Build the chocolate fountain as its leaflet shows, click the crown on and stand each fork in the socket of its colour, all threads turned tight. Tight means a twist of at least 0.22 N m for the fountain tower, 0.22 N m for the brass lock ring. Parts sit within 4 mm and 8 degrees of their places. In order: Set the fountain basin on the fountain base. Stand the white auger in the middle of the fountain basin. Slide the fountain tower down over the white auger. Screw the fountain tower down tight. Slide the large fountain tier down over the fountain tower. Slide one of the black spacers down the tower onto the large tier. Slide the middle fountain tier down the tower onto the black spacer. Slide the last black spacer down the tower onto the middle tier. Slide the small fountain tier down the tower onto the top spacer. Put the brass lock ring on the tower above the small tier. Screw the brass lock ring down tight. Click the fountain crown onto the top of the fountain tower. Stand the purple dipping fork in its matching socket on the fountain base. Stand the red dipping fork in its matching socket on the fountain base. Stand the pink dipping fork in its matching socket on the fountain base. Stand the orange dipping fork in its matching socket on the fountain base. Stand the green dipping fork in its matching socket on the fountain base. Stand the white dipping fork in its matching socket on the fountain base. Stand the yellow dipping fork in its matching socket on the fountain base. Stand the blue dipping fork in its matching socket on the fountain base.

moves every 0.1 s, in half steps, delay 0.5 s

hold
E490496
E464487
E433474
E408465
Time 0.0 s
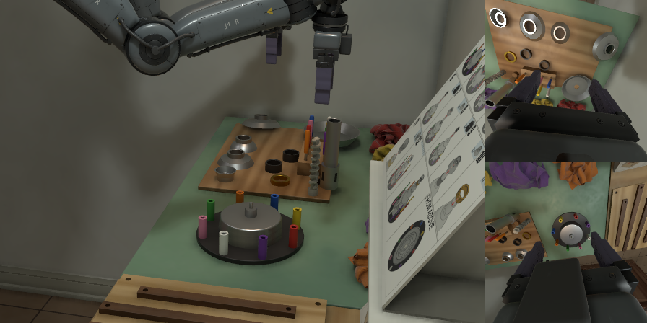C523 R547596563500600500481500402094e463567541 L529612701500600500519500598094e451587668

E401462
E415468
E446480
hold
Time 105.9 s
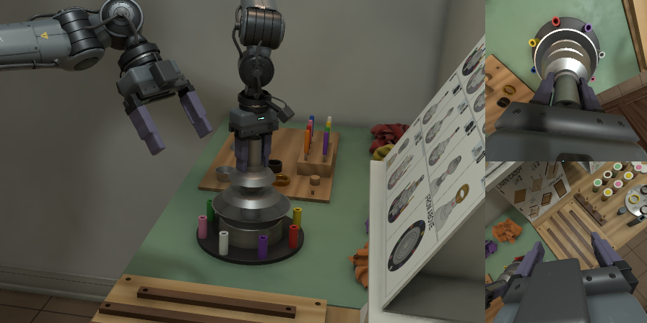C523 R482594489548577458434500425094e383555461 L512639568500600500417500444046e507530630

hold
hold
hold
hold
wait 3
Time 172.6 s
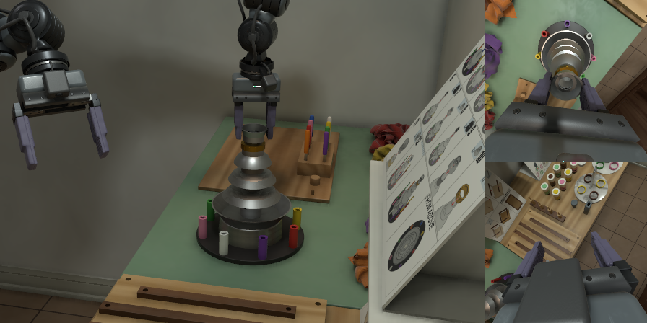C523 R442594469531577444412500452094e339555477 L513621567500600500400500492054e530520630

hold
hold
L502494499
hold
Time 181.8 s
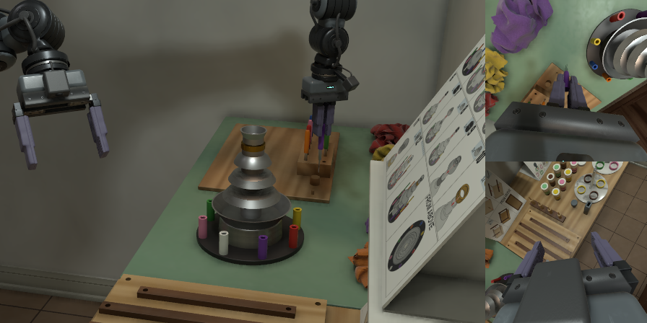C523 R442594469531577443412500452094e339555477 L551630592500600500406500467012e530522648

L433514401
L428518413e472516414
L432524437e474518435
L444528460
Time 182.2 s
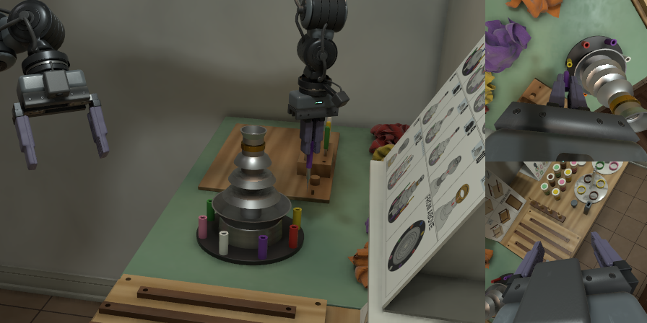C523 R442594469531577443412500452094e339555477 L540631566500600500406500467012e529526626

L464528484
L487524495
L497514499
hold
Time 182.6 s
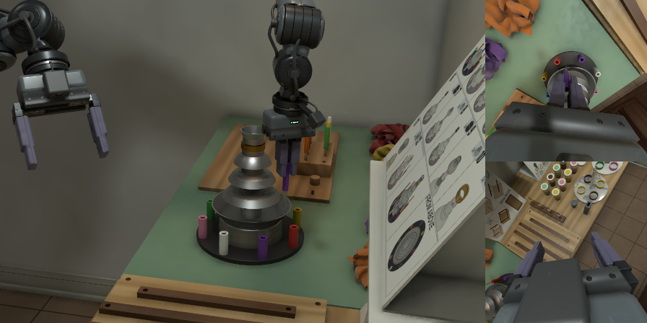C523 R442594469530577443412500452094e339555477 L525634544500600500406500467012e523530608

hold
L501500502
hold
hold
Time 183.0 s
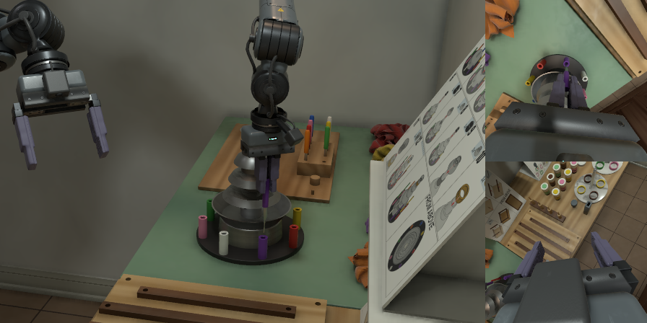C523 R442594469531577443412500452094e339555477 L519640541500600500406500467012e520534605

hold
L500502500
L501506502
L499510503
L500510500
L500510500
L500510500
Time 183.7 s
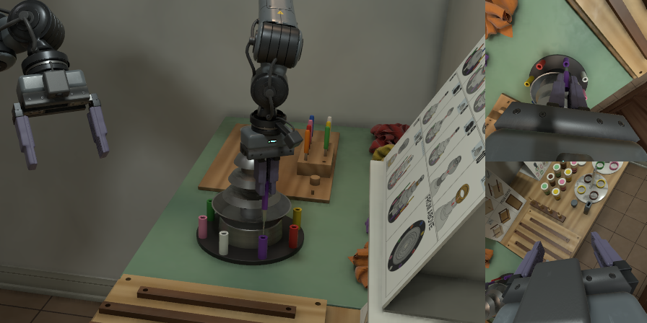C523 R442594469531577444412500452094e339555477 L519640541500600500406500467012e520534605

L498508501
L499504498
hold
L500500500
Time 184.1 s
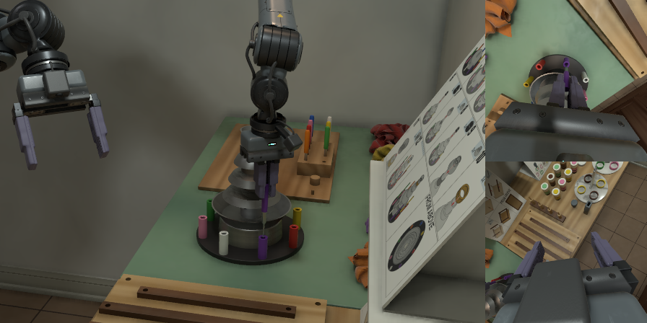C523 R442594469531577444412500452094e339555477 L519642541500600500406500467012e520535605

hold
L500508500
L500522500
L500534500
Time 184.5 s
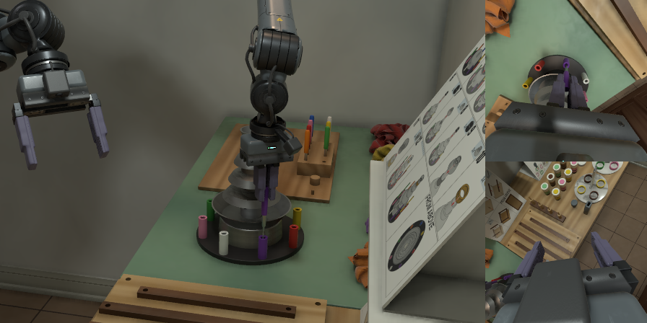C523 R442594469531577444412500452094e339555477 L519644541500600500406500467012e519536604

L500540500
L500536500
L500524500
L500512500
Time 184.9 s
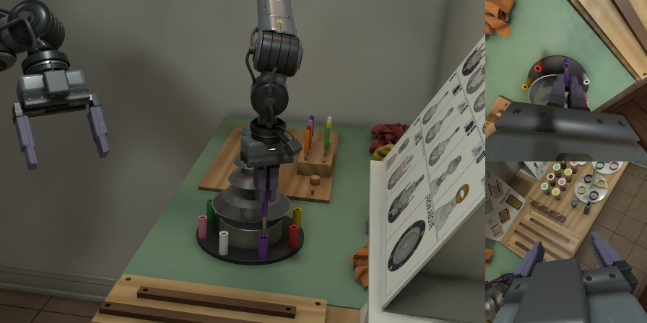C523 R442594469531577444412500452094e339555477 L519646541500600500406500467012e518537604

hold
hold
hold
hold
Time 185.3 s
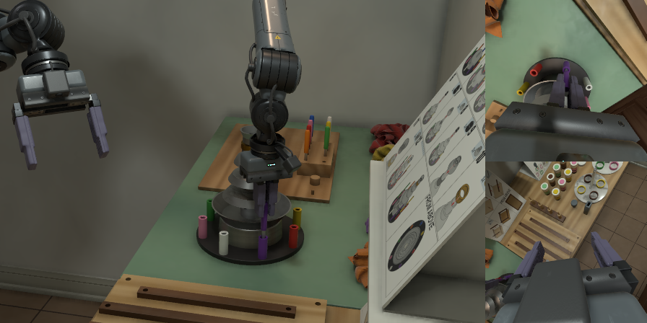C523 R442594469531577443412500452094e339555477 L519653541500600500406500467012e516541602

L500500500500500500517
hold
hold
hold
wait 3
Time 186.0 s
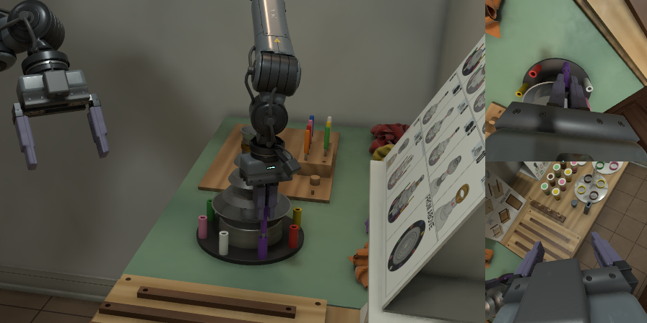C523 R442594469531577444412500452094e339555477 L519654541500600500406500467012e515542602

hold
L500480500
L501458502
L507444506
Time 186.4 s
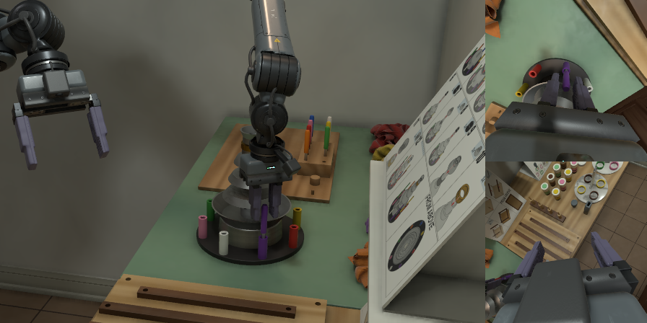C523 R442594469531577444412500452094e339555477 L519654541500600500406500467029e515542602

L513438514
L530436539
L547438566
L558448590
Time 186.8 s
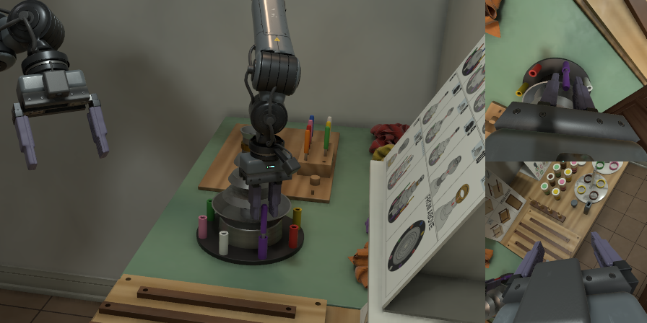C523 R442594469531577444412500452094e339555477 L518652542500600500406500467029e516541602

L561462601
L558472612
L553480617
L549488618e504470602
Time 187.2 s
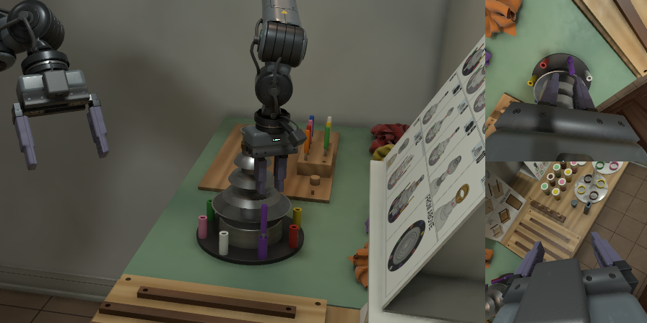C523 R442594468531577444412500452094e339555477 L522639546501600499406500467029e523533610

L545496618
L540500623
L535506625
L530510625
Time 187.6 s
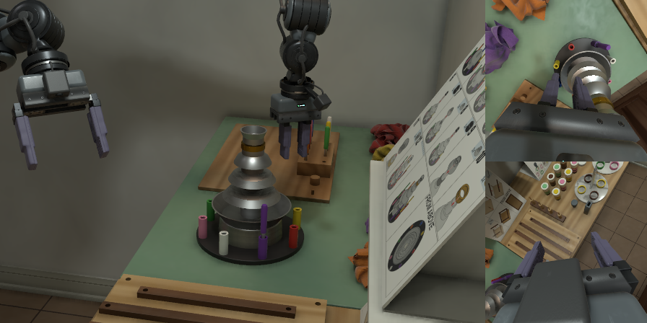C523 R442594469531577444412500452094e339555477 L535629568501600499406500467029e529525632

L526514625
L522518625
L518520627
L513524626
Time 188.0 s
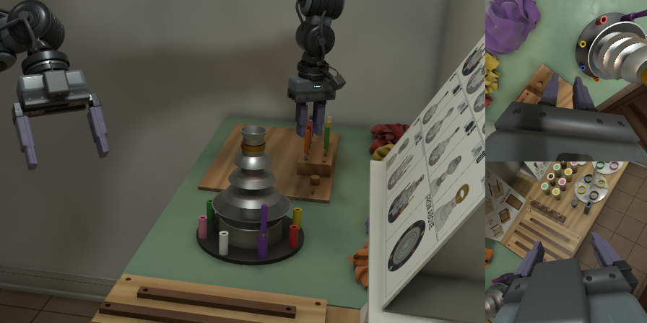C523 R442594469531577444412500452094e339555477 L546628599500600500406500467029e527519661

L510526624
L503528614
L500526598
L497520572
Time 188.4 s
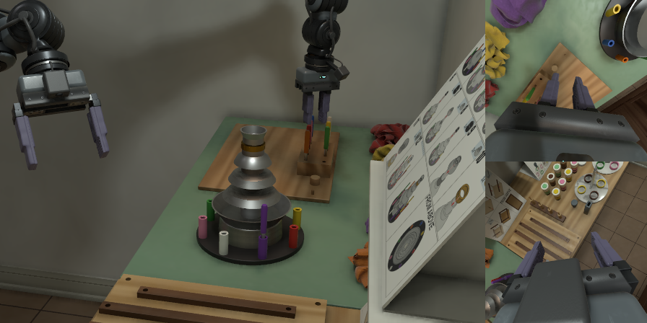C523 R442594469531577444412500452094e339555477 L551631623500600500406500467029e522518676

L497512546
L499508521
hold
hold
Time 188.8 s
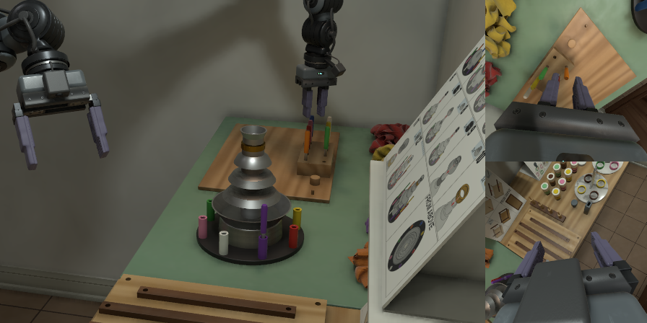C523 R442594469531577444412500452094e339555477 L553636651500600500406500467029e513518689

L500498500
hold
hold
hold
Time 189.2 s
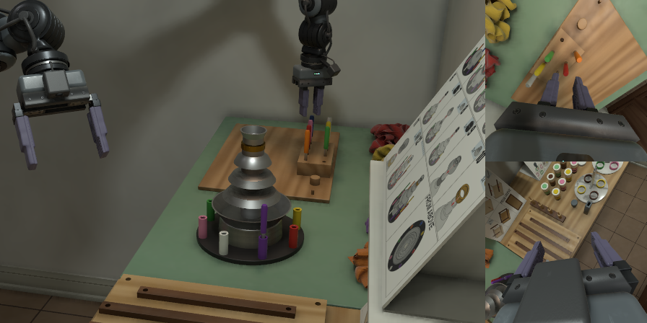C523 R442594469531577444412500452094e339555477 L553640662500600500406500467029e510518693

L500520500502500499500e513502485
L501538502
L500550500
L497554504
L500544500
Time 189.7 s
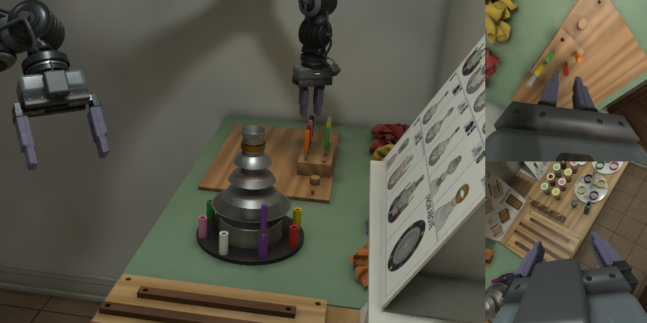C523 R442594469531577444412500452094e339555477 L553639662500600500406500467029e509518694

L502530499
L500514500
hold
L500500500
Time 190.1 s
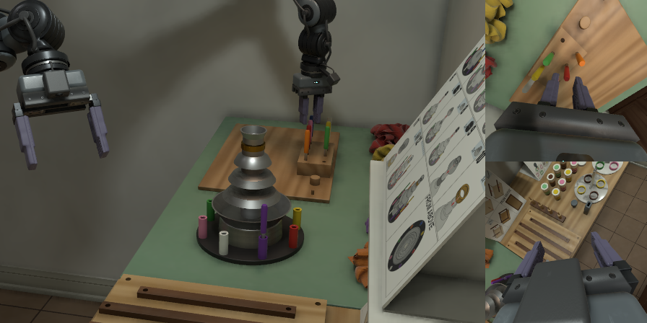C523 R442594469531577443412500452094e339555477 L553648662500600501406501467029e513522688

L500500500500500500471
L500500500
hold
hold
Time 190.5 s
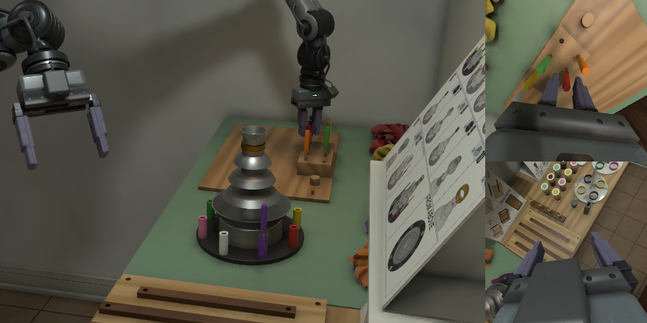C523 R442594469531577443412500452094e339555477 L553654662501600501406501467029e514524686

hold
hold
hold
hold
L500480500
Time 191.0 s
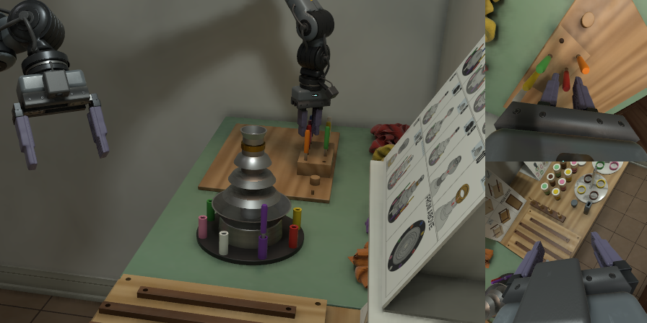C523 R442594469531577444412500452094e339555477 L553654662501600501406501467020e514524686

L500460500
L502444499
L499434498
L499416498501498502500
L500402496501494502500
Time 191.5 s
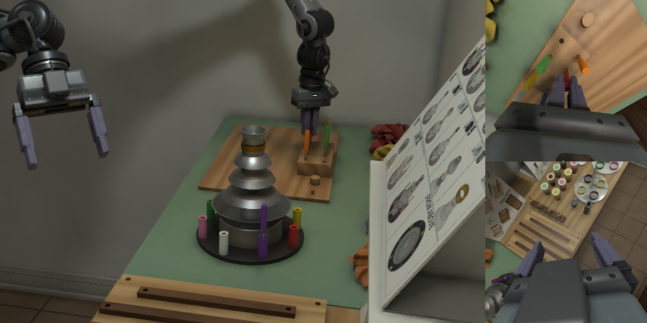C523 R442594469531577444412500452094e339555477 L553654662501600501406501467012e514524686

L504402485500490500500
L508412470500490500500
L510428447501490502500
L513446425501488502500
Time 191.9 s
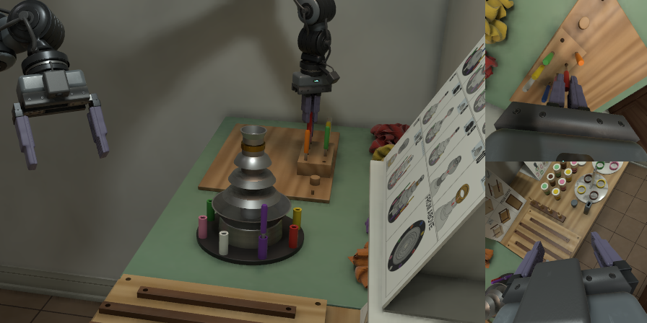C523 R442594469531577444412500452094e339555477 L553642662501600501406501467012e511518692

L513464401501486502500
L510480385500486500500e557490433
L503494377500484500500e556496422
L500502378500484500500e550502419
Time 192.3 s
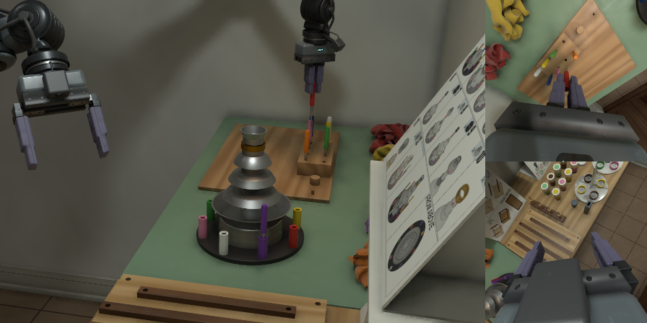C523 R442594469531577444412500452094e339555477 L554619657501600501408501461012e506512698

L492512380498484501500
L488518377498482501500
L482524382500482500500
L478526384500484500500
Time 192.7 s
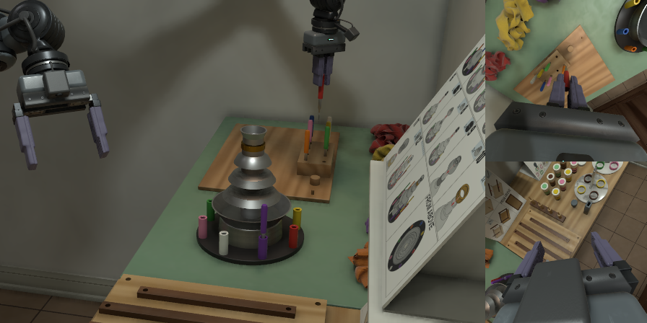C523 R442594469531577443412500452094e339556477 L556612634501600501413501451012e518511684

L475532386500486500500
L470536386499486498500
L466540390499486498500e506528404
L461542395498486501500
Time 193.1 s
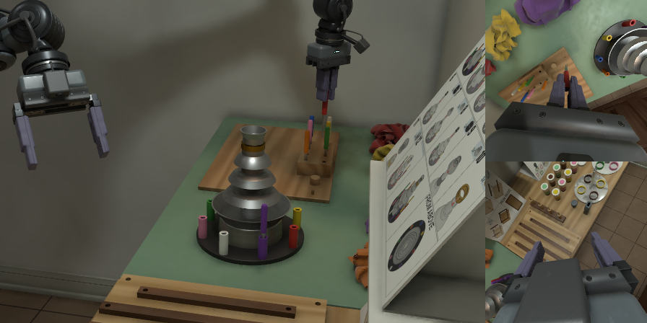C523 R442594469531577443412500452094e339554476 L555614610500600501419500441012e525513668

L459546400500488500500
L457550405500492500500
L461548423499494498500
L469542444
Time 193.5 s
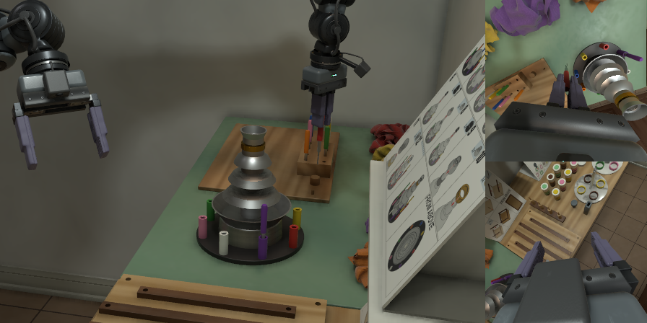C523 R442594469531577443412500452094e339555477 L548622581500600501428501431012e530521641

L481534469
L492526488
L499514498
hold
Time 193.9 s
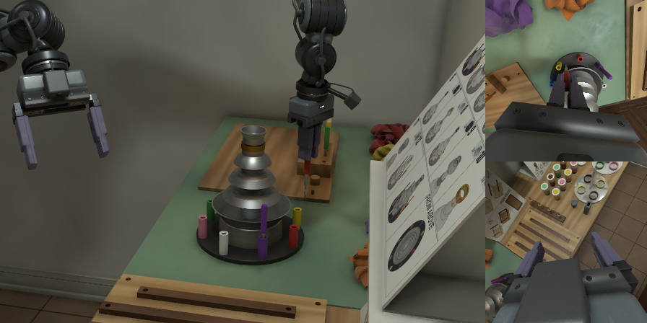C523 R442594469530577443412500452094e339556477 L540632561499600501433500425012e528528624

hold
hold
hold
L500502500
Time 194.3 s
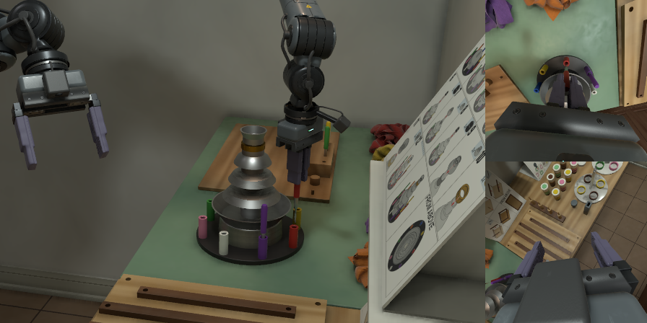C523 R442594469531577443412500452094e339556477 L535640553500600501435501424012e524534615

L500506500
L499510498
L499510498
L500510500
L501510502
L500508500
